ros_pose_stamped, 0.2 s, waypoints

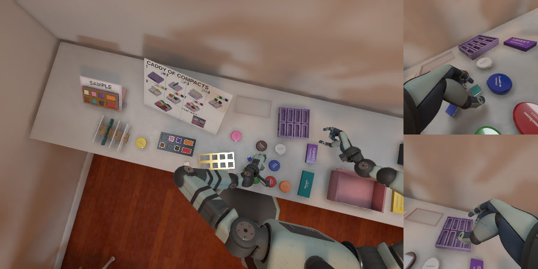R 507 -94 235, 10 66 -75, 99 -16 -1, 28, tips 13 11 104, 13 68 105, 5 36 63, -8 34 55. L 351 86 40, 0 -50 -87, -100 1 -1, 24, tips 13 -14 104, 13 -64 105, 5 -37 63, -8 -34 56. Base. Camera 278 388 1239, 12 3 -99, 22 -98 -1
right_pose: {position: {x: 0.5073, y: -0.0938, z: 0.2353}, orientation: {x: -0.714, y: -0.602, z: -0.268, w: 0.236}}
right_gripper: {position: 0.0282}
right_thumb: {thumb_x: 0.0127, thumb_y: 0.0112, thumb_z: 0.1043}
right_index: {index_x: 0.0127, index_y: 0.0676, index_z: 0.1053}
right_middle: {middle_x: 0.0055, middle_y: 0.0364, middle_z: 0.0626}
right_ring: {ring_x: -0.0085, ring_y: 0.0341, ring_z: 0.0552}
left_pose: {position: {x: 0.3506, y: 0.0862, z: 0.0396}, orientation: {x: 0.678, y: -0.688, z: 0.185, w: 0.179}}
left_gripper: {position: 0.0244}
left_thumb: {thumb_x: 0.0127, thumb_y: -0.0136, thumb_z: 0.1045}
left_index: {index_x: 0.0128, index_y: -0.0645, index_z: 0.1051}
left_middle: {middle_x: 0.0051, middle_y: -0.0367, middle_z: 0.0626}
left_ring: {ring_x: -0.0084, ring_y: -0.0337, ring_z: 0.0556}
base: {forward: 0.0000, left: 0.0000, turn_left: 0.000}

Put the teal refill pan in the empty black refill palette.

right_pose: {position: {x: 0.5074, y: -0.0937, z: 0.2354}, orientation: {x: -0.714, y: -0.602, z: -0.268, w: 0.236}}
right_gripper: {position: 0.0285}
right_thumb: {thumb_x: 0.0126, thumb_y: 0.0113, thumb_z: 0.1042}
right_index: {index_x: 0.0127, index_y: 0.0674, index_z: 0.1053}
right_middle: {middle_x: 0.0054, middle_y: 0.0364, middle_z: 0.0627}
right_ring: {ring_x: -0.0085, ring_y: 0.0341, ring_z: 0.0553}
left_pose: {position: {x: 0.3513, y: 0.0861, z: 0.0383}, orientation: {x: 0.679, y: -0.687, z: 0.186, w: 0.179}}
left_gripper: {position: 0.0246}
left_thumb: {thumb_x: 0.0127, thumb_y: -0.0138, thumb_z: 0.1045}
left_index: {index_x: 0.0127, index_y: -0.0650, index_z: 0.1052}
left_middle: {middle_x: 0.0049, middle_y: -0.0359, middle_z: 0.0622}
left_ring: {ring_x: -0.0085, ring_y: -0.0337, ring_z: 0.0552}
base: {forward: 0.0001, left: -0.0001, turn_left: 0.000}
